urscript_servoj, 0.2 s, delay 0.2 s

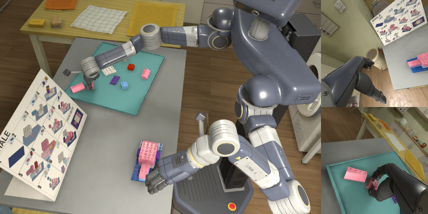R joints 12 80 -94 31 52 -89 107, 668 -279 30, 0 0 -100, 13 -99 0, 26, tips 15 26 124, 24 68 125, 6 67 125, -10 40 62, -21 40 56. L joints 89 82 -47 108 85 -97 13, 391 405 280, 0 0 -100, -100 0 0, 96, tips 15 12 123, 21 -106 124, 4 -106 125, -13 -107 122, -28 -104 102. Torso joints 543. Base. Camera 508 794 1034, -13 -66 -74, -99 13 5
servoj([0.2048, 1.3954, -1.6367, 0.5478, 0.9066, -1.5524, 1.8624]) # right
rq_move(186) # right
set_thumb([0.015, 0.026, 0.124]) # right
set_index([0.024, 0.068, 0.125]) # right
set_middle([0.006, 0.067, 0.125]) # right
set_ring([-0.010, 0.040, 0.062]) # right
set_little([-0.021, 0.040, 0.056]) # right
servoj([1.5546, 1.4233, -0.8284, 1.8843, 1.4780, -1.6958, 0.2273]) # left
rq_move(0) # left
set_thumb([0.015, 0.012, 0.123]) # left
set_index([0.021, -0.106, 0.124]) # left
set_middle([0.004, -0.106, 0.125]) # left
set_ring([-0.013, -0.107, 0.122]) # left
set_little([-0.028, -0.104, 0.102]) # left
set_torso([0.543])
set_base([0.000, 0.000, 0.0000])

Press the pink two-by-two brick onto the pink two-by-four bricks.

servoj([0.2548, 1.4582, -1.6068, 0.7361, 0.9015, -1.6538, 1.8710]) # right
rq_move(225) # right
set_thumb([0.017, 0.052, 0.116]) # right
set_index([0.023, 0.056, 0.122]) # right
set_middle([0.005, 0.054, 0.120]) # right
set_ring([-0.010, 0.041, 0.057]) # right
set_little([-0.021, 0.040, 0.053]) # right
